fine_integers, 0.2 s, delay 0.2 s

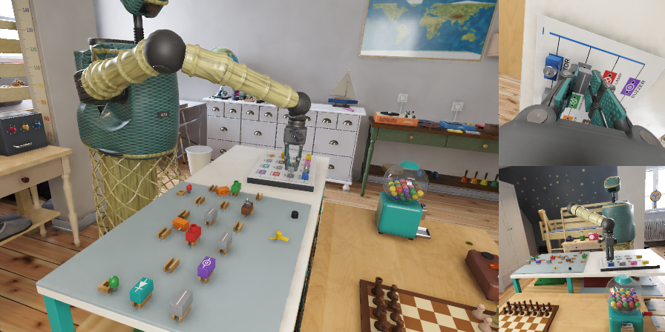R 771 175 70, -1 -1 -100, -90 -43 1, 22. Base. Camera 1306 -755 441, -59 73 -34, 77 64 5
77104,17492,7049,26533,-16664,-10,2173,0,0,0

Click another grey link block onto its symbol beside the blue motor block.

77062,17594,4502,26533,-16664,-13,80,1,0,4
